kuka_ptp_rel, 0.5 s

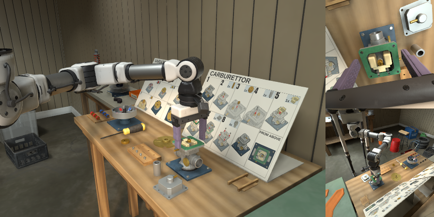R joints -51 87 85 104 92 96 31, 742 -7 107, 1 1 -100, -99 -10 -1, 85. Torso joints 650. Base. Camera 341 -644 462, 41 85 -32, 90 -44 -3

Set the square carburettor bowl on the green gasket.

PTP_REL {A1 -0.66, A2 2.97, A3 -3.34, A4 5.14, A5 -4.91, A6 2.19, A7 -35.42}
GRIP(74.4)
